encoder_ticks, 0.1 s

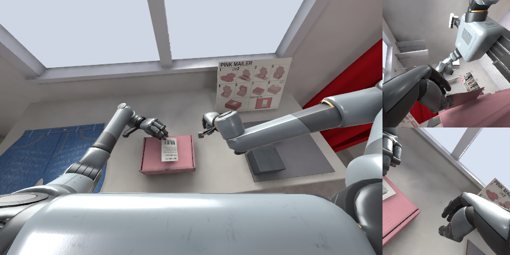R joints 79 66 -114 138 15 -60 106, 433 -78 139, -1 0 -100, 98 22 -1, 20, tips 16 29 124, 25 65 125, 6 65 124, -14 65 121. L joints 18 29 -13 69 133 -112 -84, 397 134 123, -50 -77 -40, 6 43 -90, 15, tips 17 -31 124, 25 -63 125, 6 -62 124, -13 -40 67. Torso joints 667. Base. Camera 119 0 667, 52 0 -85, 0 -100 0
2945,2800,749,3617,2224,1365,3252,20,16,29,124,25,65,125,6,65,124,-14,65,121,2247,2376,1897,2836,3560,779,1098,15,17,-31,124,25,-63,125,6,-62,124,-13,-40,67,667,0,0,2048

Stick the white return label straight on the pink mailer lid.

2963,2748,738,3633,2228,1306,3307,20,17,28,124,25,65,125,6,65,124,-14,66,121,2251,2378,1893,2833,3562,766,1100,15,17,-31,124,25,-63,125,6,-62,125,-13,-40,67,665,0,0,2048
